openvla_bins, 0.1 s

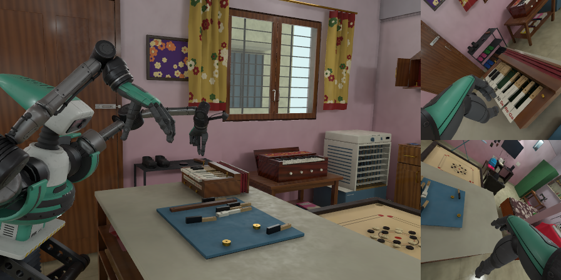R -158 -9 844, -2 99 13, 100 2 -4, 96, tips 15 -12 123, 21 106 124, 4 106 125, -13 107 122, -28 104 102. L -38 55 1528, -1 99 14, 19 14 -97, 18, tips 15 -30 125, 23 -64 125, 6 -63 125, -10 -40 66, -21 -39 60. Base. Camera 466, 2 -99 -13

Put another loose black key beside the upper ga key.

128 128 128 128 128 128 255 128 128 128 128 128 128 128 128 128 128 128 128 128 128 128 128 128 128 128 128 128 49 128 128 128 128 128 128 128 128 128 128 128 128 128 128 128 135 115 129
